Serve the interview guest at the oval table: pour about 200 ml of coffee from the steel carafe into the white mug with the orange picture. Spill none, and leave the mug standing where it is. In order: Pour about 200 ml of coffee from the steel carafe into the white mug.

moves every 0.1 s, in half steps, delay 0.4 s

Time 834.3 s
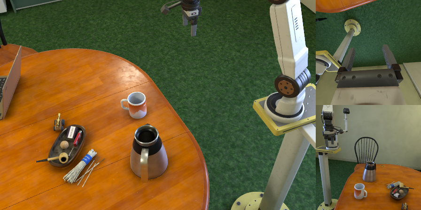C548 R519709538500600500465500594068

hold
R497508490498498500500
R490522475496496498496
R482540454496494498500
R476556434496494498500
R477562418496496500500
R480564410496498504496
R483562406499500508500
R487560404499504510500
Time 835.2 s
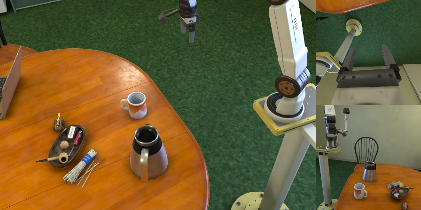C548 R516715531501600498462503593064

R489556405501506512500
R491556405501508514495
R491554403500510518500
R491552401500510520500
R493552401498512522500
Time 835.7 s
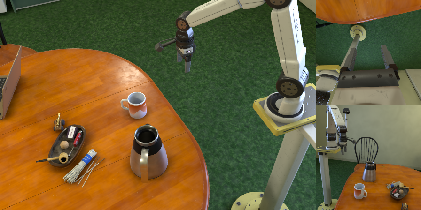C548 R511733504495600497463501593060

R493552401498514524496
R493550401498514526500
R491548401496514526497
R489546403493514528500
R489546405491514529500
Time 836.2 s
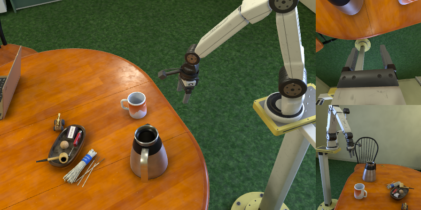C548 R509748477476597498474495596051

R486544408489516529500
R482542408487516531500
R480540412487514533496
R477538422487514533500
R472536433485514533497
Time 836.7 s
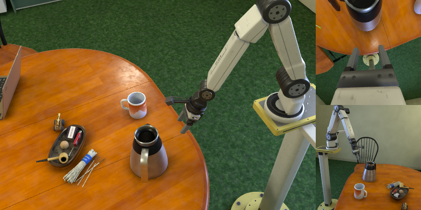C548 R507761452452588497488497599048

R469534443483514535500
R466530451483514535500
R463528460483514533500
R462524472483514529497
R467518483486510523500
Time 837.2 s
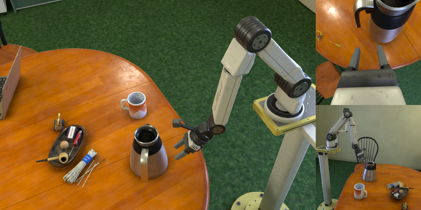C548 R500771432427568495502509600041

R477510490493506515500
R488504497497504506500
R498502500
hold
R500500500
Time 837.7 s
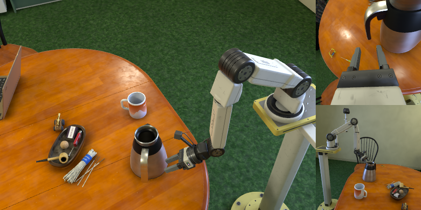C548 R492777425413549496508523597038

R494504499
R482510500
R464522499
R444534499
R432542498
R428544497
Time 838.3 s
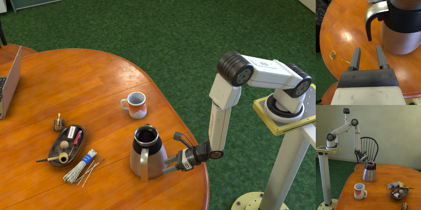C548 R491777425413549497509523597038

R434538498
R450526497
R470516499
hold
R498502500
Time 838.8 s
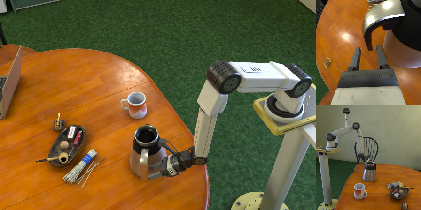C548 R474787424413549497509523597038

R500500500500500500462
hold
hold
hold
hold
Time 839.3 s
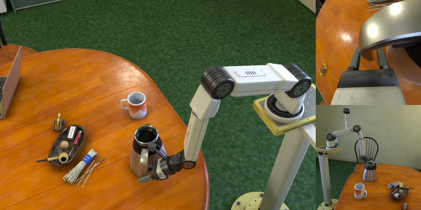C548 R469790424413549497509523597038

hold
R500492504496500502500
R501482508492500501500
R501470514488500501500
R500462520486500503500
R502454526484500503500
R503446534482500502500
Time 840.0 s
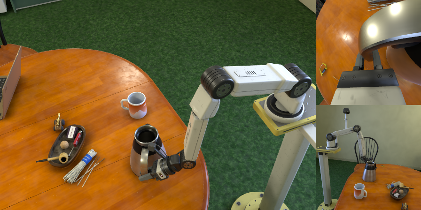C548 R469790424413548495509525596019

R504444541480500504500
R504444545478500504500
R503446551476500504500
R505448559476500504500
R506452565474500504500
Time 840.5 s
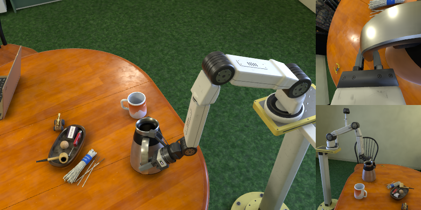C548 R470779431412546486508543590020

R506456569474500502500
R504464563478502502500
R497466554486502503500
R479464548492504503500
R459456548496510502500
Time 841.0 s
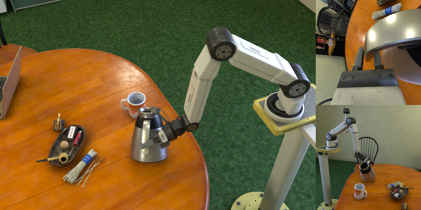C548 R471766446411538475507566575023

R439454551496516502500
R427454554494520503500
R425456555489526505500
R427460554488530505500
R435468548486532505500
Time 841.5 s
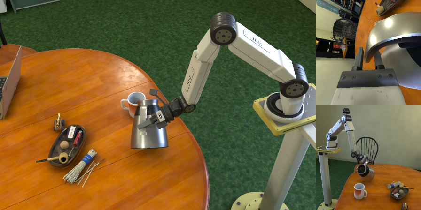C548 R465757460409533474509576564024

R444474545485532507500
R450480540487532509500
R452484538487532509500
R455490536487532509500
R455492536487530511500
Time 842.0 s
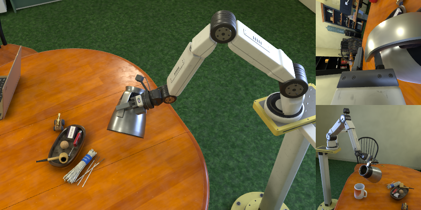C548 R448749473404527492519584551024

R452496538489530511500
R448500539489530511500
R444504541489528511500
R444506543491526513500
R460506539495518512500
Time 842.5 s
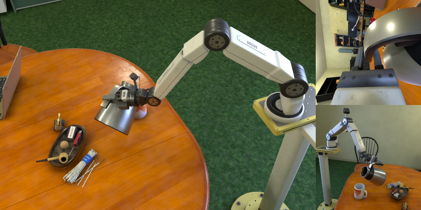C548 R433746484404518520524593529021

R479506530497510508500
R492500519
R497496506500502500500
hold
hold
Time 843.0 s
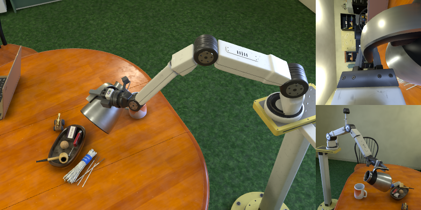C548 R420749494409511539518597515019

hold
hold
hold
R500492500
R500492500500500498500
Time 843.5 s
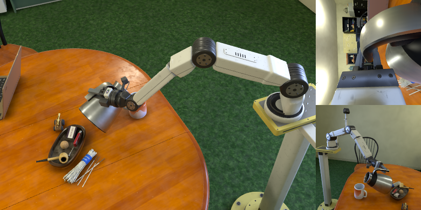C548 R420750496409511540518597514019

hold
R502496500
hold
hold
R507498507498500504500
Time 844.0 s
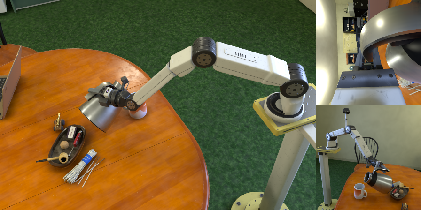C548 R420749496409511540518597513019

R519502514493502507500
R530504521491504511500
R536500525487506515500
R536492527484506519500
R532484525486506519500
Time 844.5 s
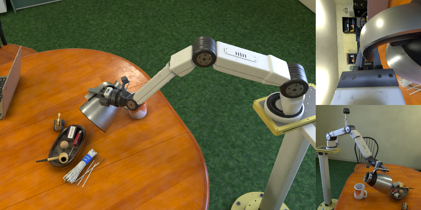C548 R421750497409510540516598511019

R524480518488504517500
R517480514491502513500
R511484509495500510500
R507488507495500508500
R506488505495500508500
